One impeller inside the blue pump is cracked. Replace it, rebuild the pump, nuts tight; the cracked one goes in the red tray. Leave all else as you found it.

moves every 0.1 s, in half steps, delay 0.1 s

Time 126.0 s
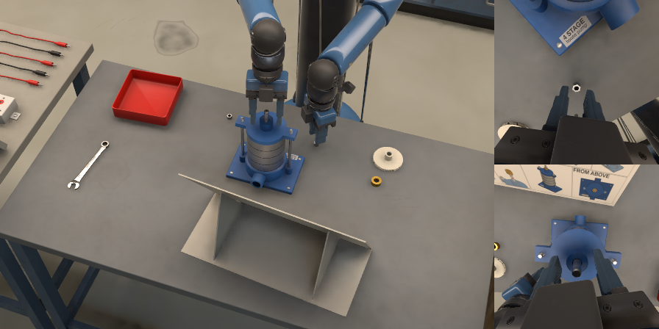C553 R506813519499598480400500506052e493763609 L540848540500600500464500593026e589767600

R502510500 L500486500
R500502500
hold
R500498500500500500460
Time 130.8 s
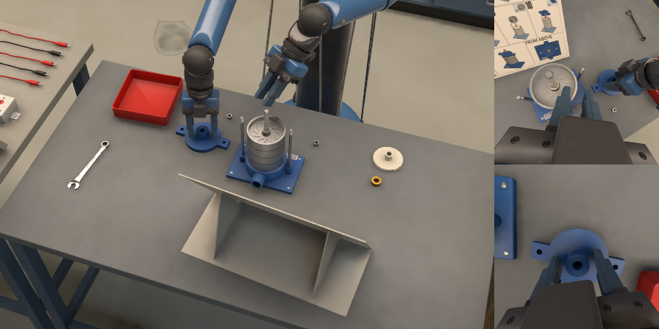C553 R463854545500598480400500500052e486767628 L503807532448577462441500580021e594767606

hold
hold
hold
R500488500 L492514496
R500476500 L486530490
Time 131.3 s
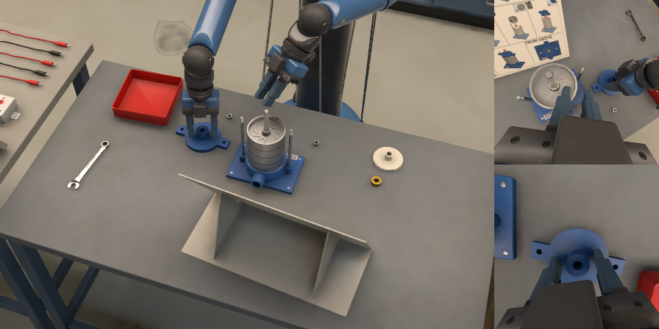C553 R463853545500598480400500500052e486767628 L503807531448577462441500580021e594767605

R500458500 L480546486
R500446498 L476554482
R500456500 L482542488
R500472500 L488524494
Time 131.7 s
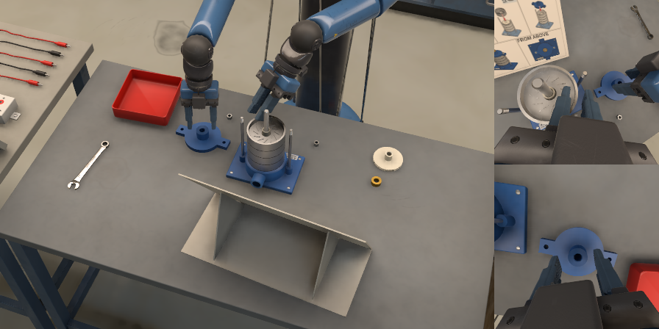C553 R463844545499598480400499500052e486767631 L498817528449577462441500580021e590767602

R500486500 L496512498
R500494500
L500498500
L500498500500500500479
hold
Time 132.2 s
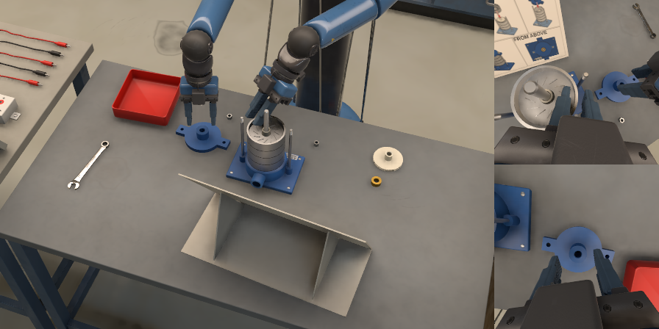C553 R463841545500598480400500500052e487767632 L497820528448577462441500580021e589767601

hold
hold
hold
hold
hold
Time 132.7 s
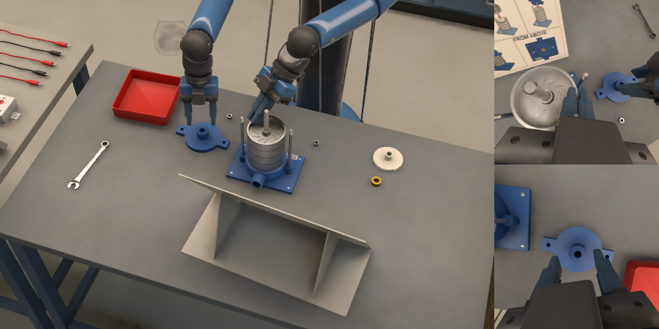C553 R463841545500598480400500500052e487767632 L497820528448577462441500580005e589767601

hold
L500482500
L500460500
L500434500
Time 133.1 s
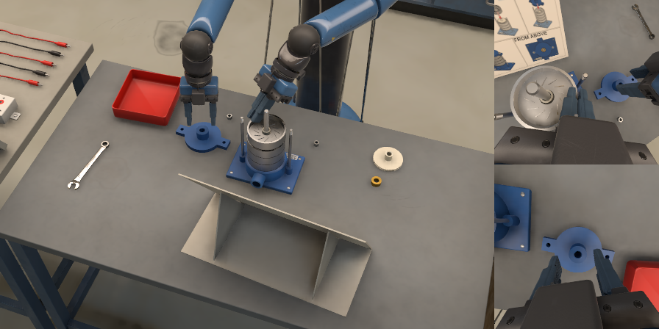C553 R463841545500598480400500500052e487767632 L497817528448577462440499580005e589767601

R502498500498500500486 L500414500
R514488498496500500500 L500406500
R530474494494500500500 L504410500
R550454486486500500500 L524426496
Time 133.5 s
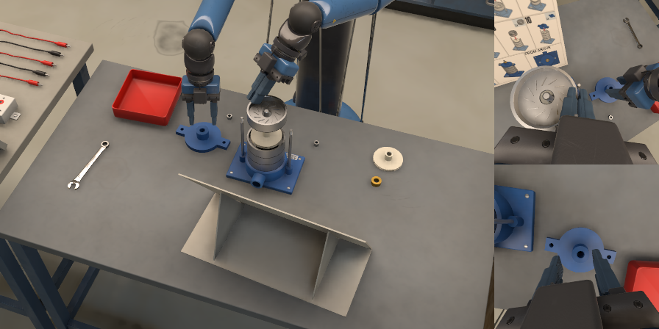C553 R466838544499597477400500500038e487767633 L498797528449577462440499580005e588767600

R568440477478500500500 L548448492
R580432473472498498500 L578476489
R584430471468498498500 L598502487498502500500
R584430469468498500500 L598530489
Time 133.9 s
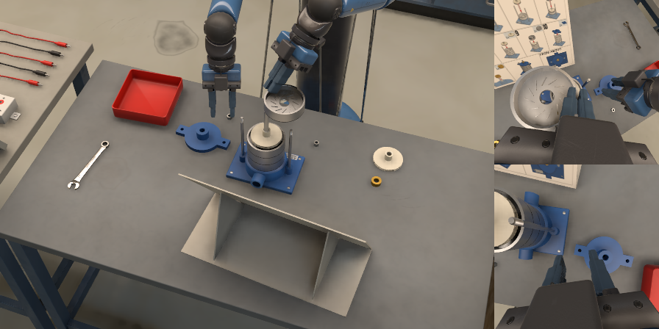C553 R483824538500591458400500500038e489767643 L513791525448577463441499581005e594767606

R584432467468496500500 L588552489
R582436465470496498500 L576572489498500498500
R576444463474498498500 L562584492500502498500
R556466468482500498500 L550592494
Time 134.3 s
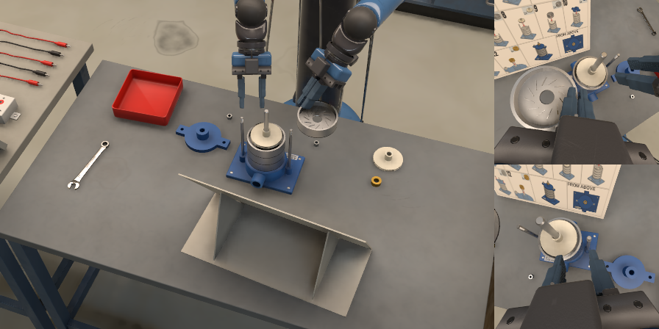C553 R501810531500579439400499498038e487767645 L530807523447577464443499582005e597766616

R536488474490498498500 L540598494
R516498486 L530600498498502500500
L524602500
L516604500
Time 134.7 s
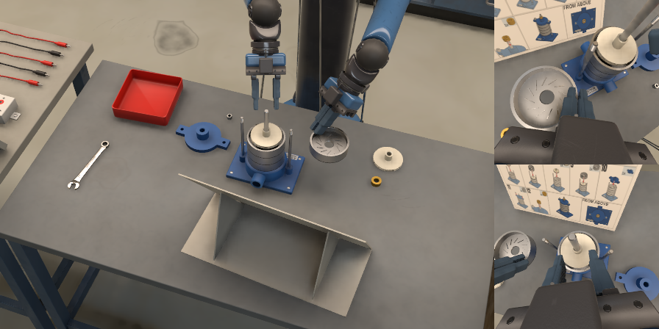C553 R506808527501577436400500497038e487767643 L538830522446576464444499583005e596766616

L510600500
R500500500 L506584500
L504564500
L502540502
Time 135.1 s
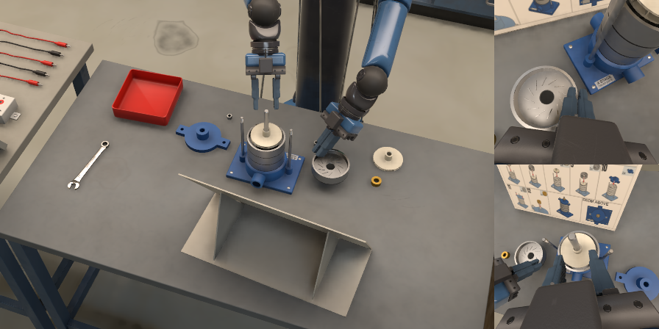C553 R506808527502577436400500497038e487767643 L539849522446576464444499583005e593767610

L500522500500502498516
L500510502
hold
hold
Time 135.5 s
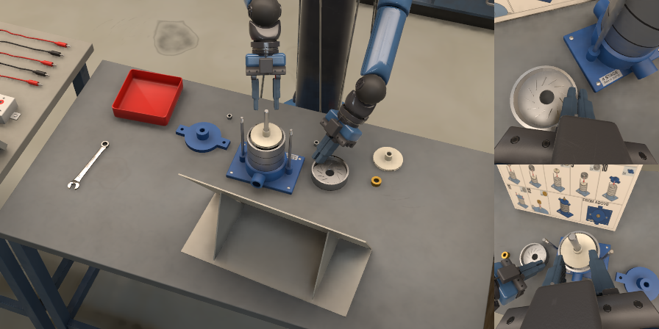C553 R506808527502577436400500497038e487767643 L539852522446577465444499583018e592767608

hold
hold
hold
hold
hold
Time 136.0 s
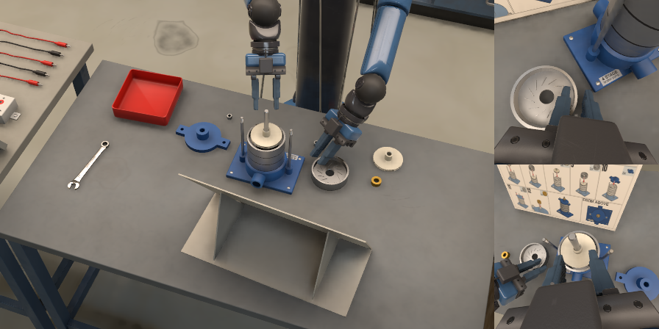C553 R506808527502577436400500497038e487767643 L539852522447577465444500583021e593767608

hold
L498500502
hold
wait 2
R500512490 L500490500
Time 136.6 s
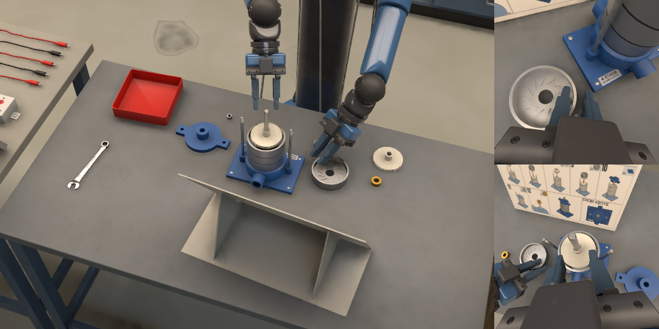C553 R506808527502577436400500497038e487767643 L539852522447577465444499583021e593767608

R500528478 L500476500
R502542466 L500458500
R502548462 L500448500
R500538470 L500454500
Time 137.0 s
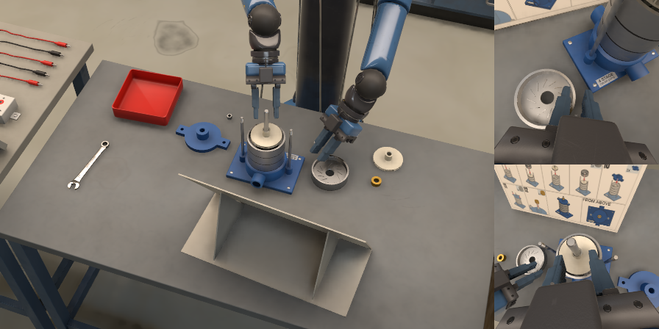C553 R506816521502577436400500497038e488767636 L539845522447577465444500583021e594767612

R500524482 L500470500
R500510492 L500484500
hold
R500500502
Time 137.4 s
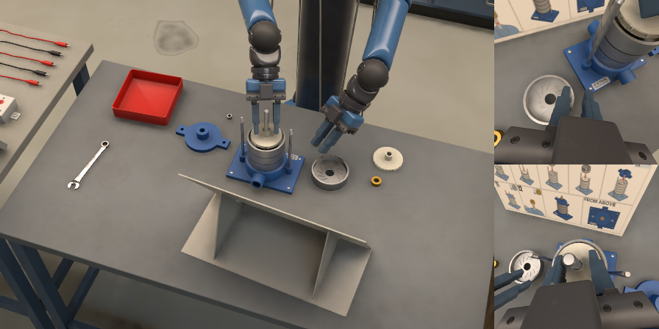C553 R506820518502577436400500497038e489767633 L539840522447577465444500583021e594767614

R500500502500502500462
hold
hold
hold
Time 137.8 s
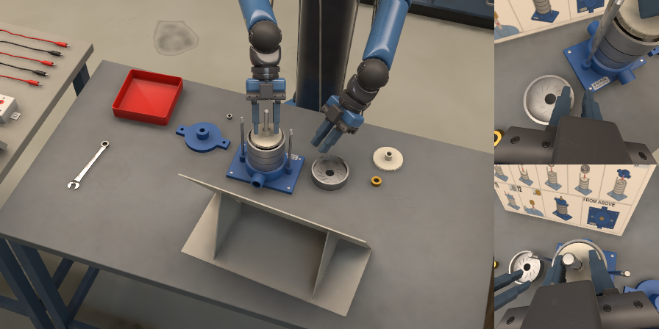C553 R506820518501577436400500498034e489767633 L539840522447577465444500583021e594767614

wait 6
R500502500
hold
hold
R500484500 L494488502
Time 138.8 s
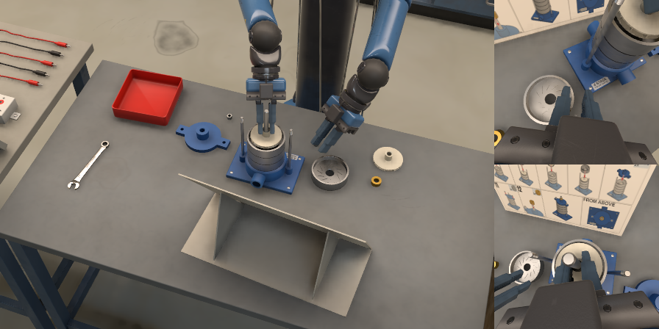C553 R506820518501577436400500498018e489767633 L539840522447577465444500583021e594767614

R500464500 L486476504500498500500
R500438500 L466460508
R500418500 L446448514
R500410500 L434446519498498500500
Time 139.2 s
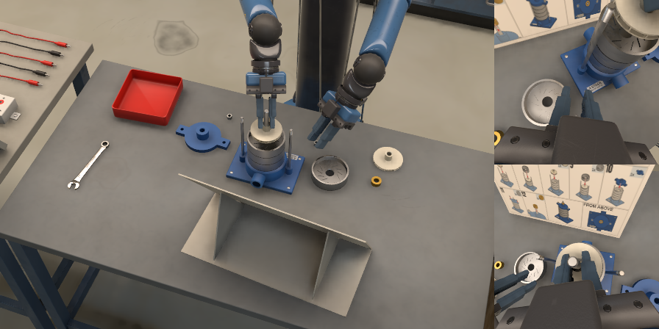C553 R506810518501577436400500498018e489767634 L533833523447577464443500582021e596766615

R496414500 L428448521
R478432498 L424450521500498500500
R452452496500498500500 L422452521502496502500
R422478495 L422454521
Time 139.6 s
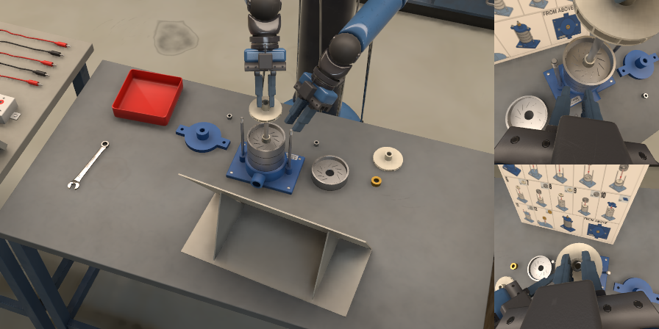C553 R503794518501577436400500498018e489767632 L517822528448577462442500581021e598767611

R404504495 L428458519500498500500
R404534495500498500500 L448470514
R412556495 L466482510
R428574497 L484492504
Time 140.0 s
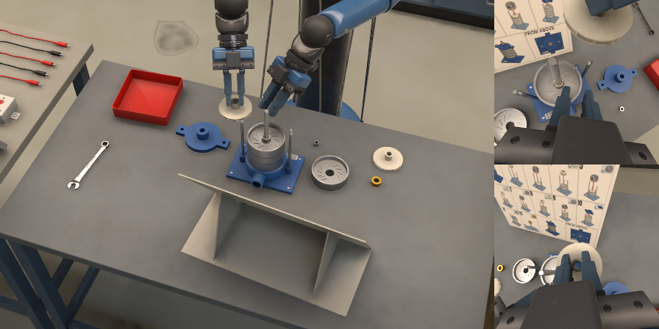C553 R485795517503577436400501496018e488767632 L505814531449577462440500580021e595767606

R442584498500498502500
R454594498
R464600498
R474602498500498500500
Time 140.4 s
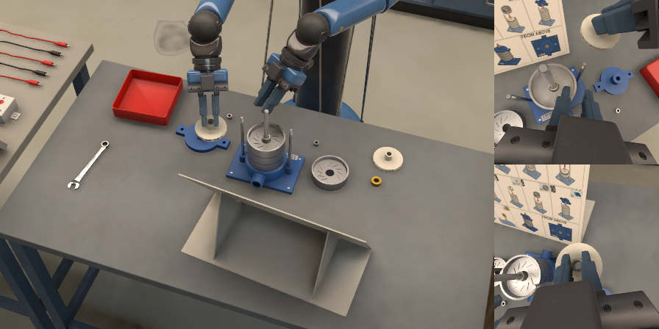C553 R470817516504577436400500494018e487767630 L503813532449577462440500580021e594767605

R480604500
R486606500
R492602500500500502500
R498584502500498502500
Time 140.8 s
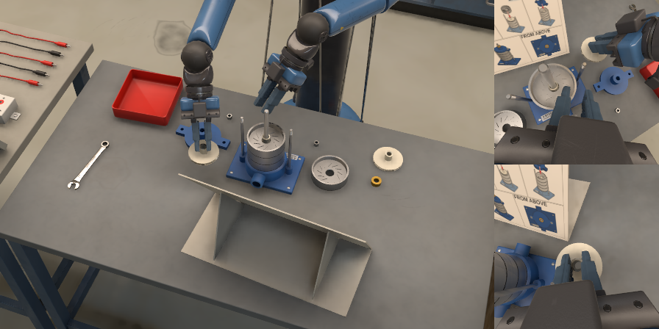C553 R465840515505577436400500493018e484766624 L503813532449577462440500580021e594767605

R502566502
R502544502
R502524500500500500520
hold
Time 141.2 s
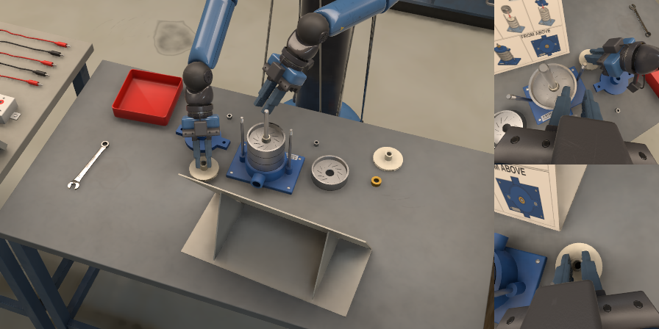C553 R465852516504577436400500493018e483765619 L503813532449577462440500580021e594767605

R500502500
L500498500
hold
hold
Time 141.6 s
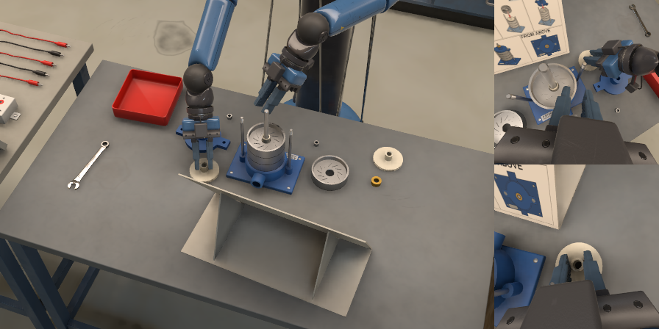C553 R465853516504577436400500493030e482765618 L503813532449577462441500580021e594767605

hold
hold
hold
R502488500 L494514496
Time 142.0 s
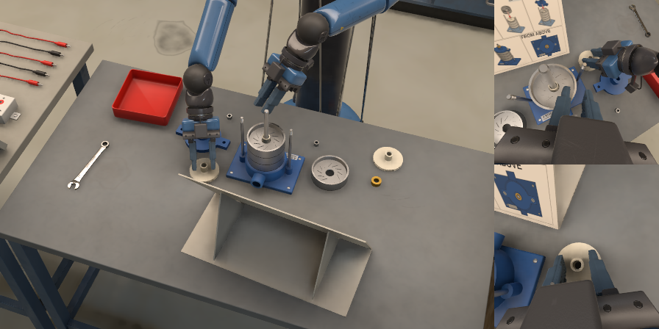C553 R465853516505577436400500493038e482765618 L503813532449577462441500580021e594767605

R502474500 L488530492
R500458502 L480546486
R500448500 L476554482
R500456500 L482544488
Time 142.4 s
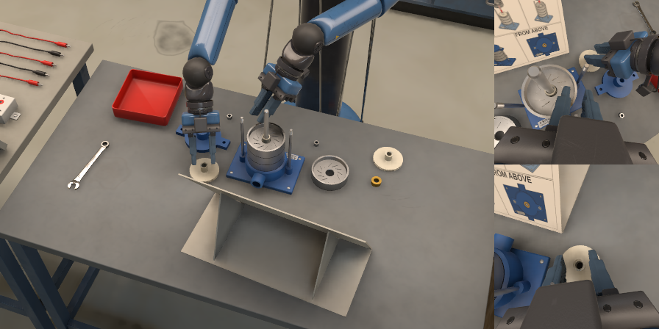C553 R465845516504577436400500493038e484766623 L499823529449577462440500580021e590767602

R500470500 L490526494
R500484500 L496510496
hold
hold
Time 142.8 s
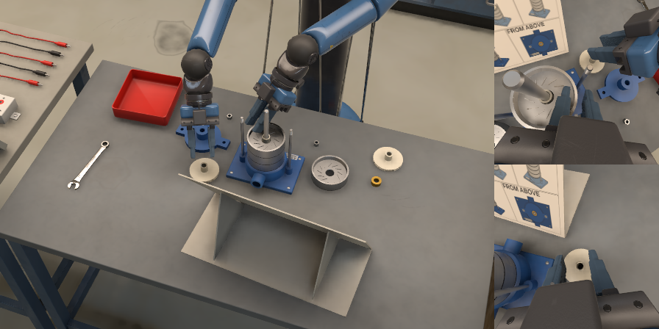C553 R465841516505577436400500493038e485766624 L497826528449577462441500580021e588767600

L500500502500500500479
hold
L500500500
hold
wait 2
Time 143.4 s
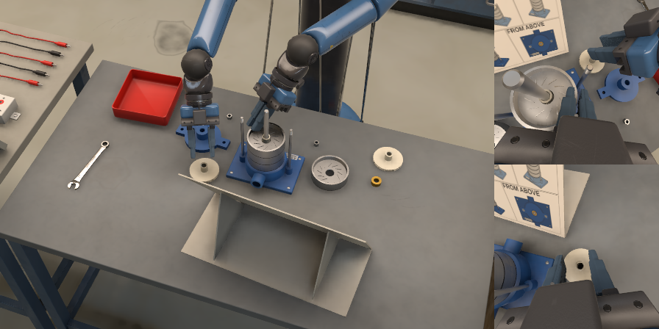C553 R465841516505577436400500493038e485766624 L497826528448577462440500580005e588767600

hold
hold
L500484500
R502500502 L500464500
R508496516 L500438500
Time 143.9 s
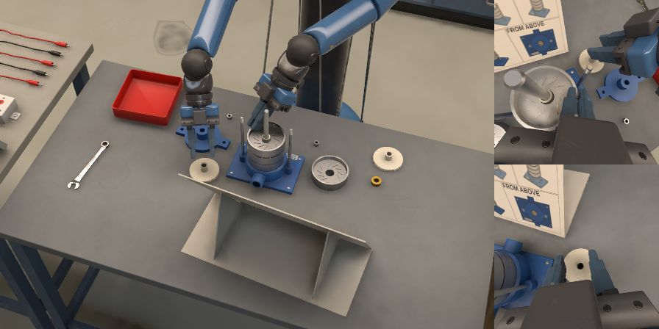C553 R465841516505577436400500493038e485767625 L497824528448577462440499580005e588767601

R518490532 L500418500
R538474550500502500500 L500408500
R556460562 L500408502
R568450561500502500500 L500410502
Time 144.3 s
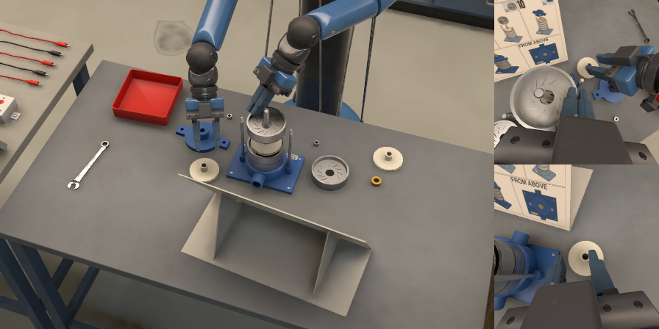C553 R472837524504577436400500493038e489767638 L497807528449577462440499580005e589767601

R574444553 L502414496
R576440543498502500500 L518434482498498500500
R578438533498504500500 L538462466498496500500
R584438521 L558492448500492500500
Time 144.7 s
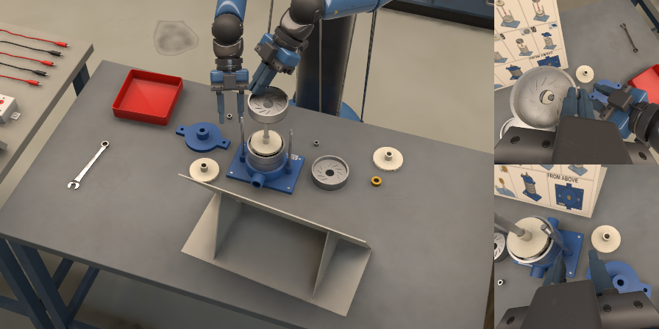C553 R488824535502577436400499495038e488766653 L500792525449577462440500580005e588767600

R584442507500502498500 L570514437500490500500
R568460479 L574532437498488500500
R548482456 L572544439498486500500
R524500452500500500500 L568552441498486498500
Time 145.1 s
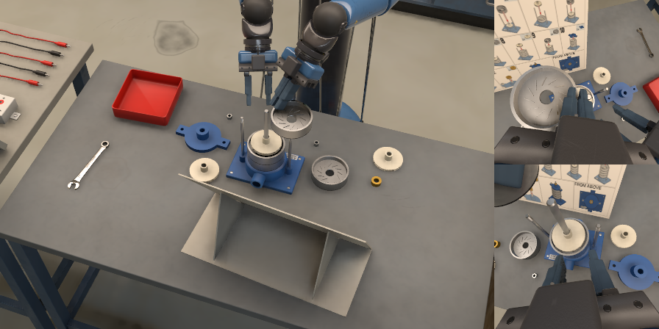C553 R504814534502576436400500497038e485767648 L515796512451577458434499575005e589767601

R506510460 L564558444498486498500
R500508478 L560564448498484500500
L556568454498484498500
L552574458498486498500
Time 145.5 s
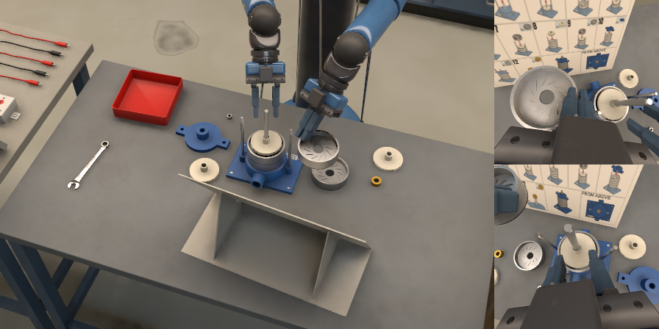C553 R506816527501577436400500497038e487767643 L527809501455577454427499568005e589767600

L546578462498486498500
L540586468498486498500
L534590472498486500500
L526592480500488500500
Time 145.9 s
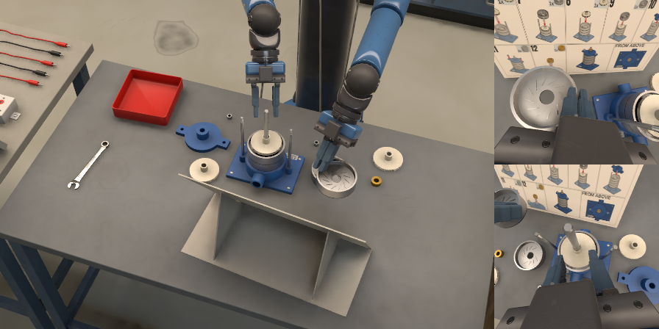C553 R506815527502577436400500497038e487767643 L539830491461577449419499559005e588767594

L518590486500490498500
L510574494
L504554500498496498500
L502534502
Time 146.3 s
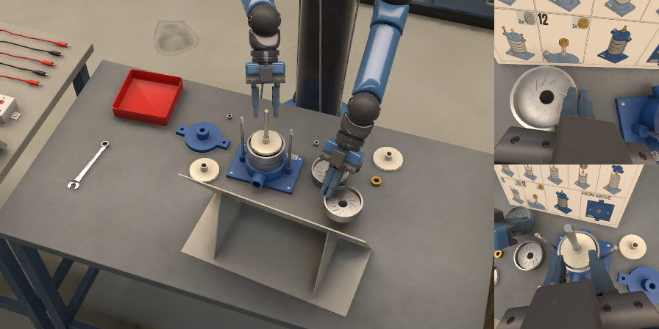C553 R506816527502577436400500497038e487767643 L542847488464577447416499555005e586766588

L500522502500500498516
hold
hold
L500500502
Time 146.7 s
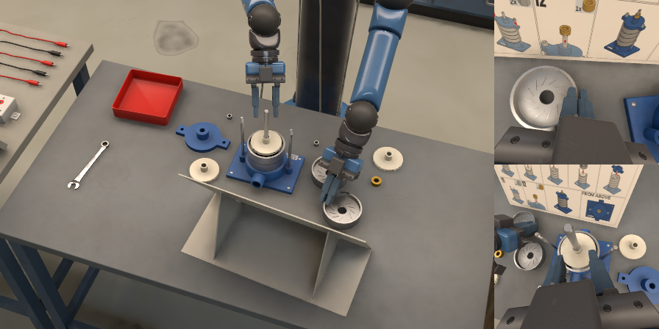C553 R506815527502577436400500497038e487767643 L542852488465577446416499554012e585765585

hold
hold
R500512490 L500490502
R500528478 L502476502
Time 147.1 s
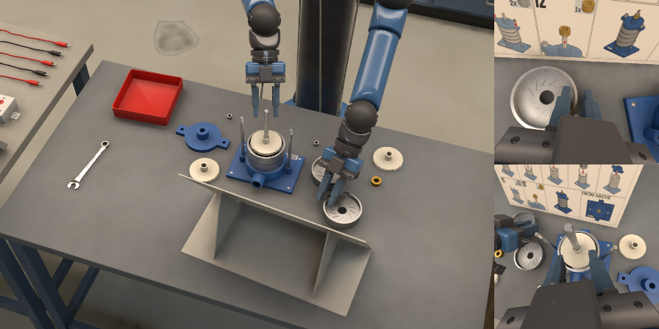C553 R506816527502577436400500497038e487767642 L542852488465577446416500554021e585766585

R502542466500502500500 L500460500
R502548462 L500448498
R502538470 L500454500
R500524482 L500470500
